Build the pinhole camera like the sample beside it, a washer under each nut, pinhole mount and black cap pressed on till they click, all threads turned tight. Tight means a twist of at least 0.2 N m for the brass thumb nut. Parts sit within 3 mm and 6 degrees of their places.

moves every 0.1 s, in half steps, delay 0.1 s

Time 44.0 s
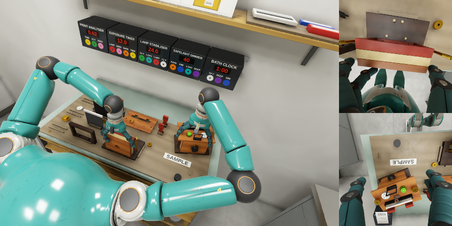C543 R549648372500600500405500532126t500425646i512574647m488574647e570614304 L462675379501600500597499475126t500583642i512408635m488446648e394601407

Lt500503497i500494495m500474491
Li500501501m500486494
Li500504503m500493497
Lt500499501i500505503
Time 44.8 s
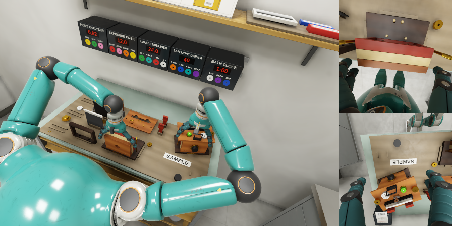C543 R549648372500600500405500532126t500425646i512574647m488574647e570614304 L462675379501600500597499475126t500588638i512408635m488413639e394601407

L496462501
L479448508500502500500i500503502
L453450520500504500500
L428468531500506500500e413494497
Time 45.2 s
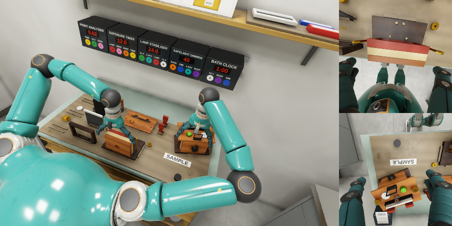C543 R549648372500600500405500532126t500425646i512574647m488574647e570614304 L459667381501600500596499474126t500588638i512413639m488413639e391599406

L412488536500508500500e400506497
L406500538500508500500e396518495
L405504540500510500500e394528492
L405504540501510502500e397526482
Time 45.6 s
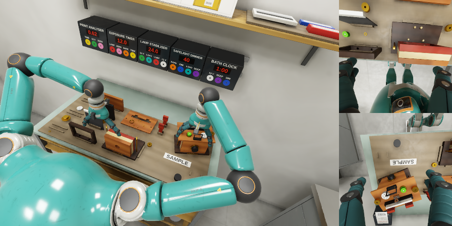C543 R549648372500600500405500532126t500425646i512574647m488574647e570614304 L440664388501600500595499468126t500588638i512414639m488413639e370600405

L407504539500508503500
L409506538500508503500
L412510536500508500500
L430520527500506500500
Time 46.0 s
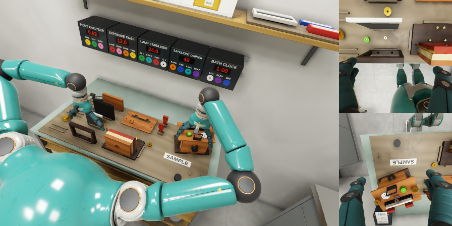C543 R549648372500600500405500532126t500425646i512574647m488574647e570614304 L420665397501600500592499462126t500588638i512414639m488413639e348607400

L464536515
L489534506
L498518501
hold
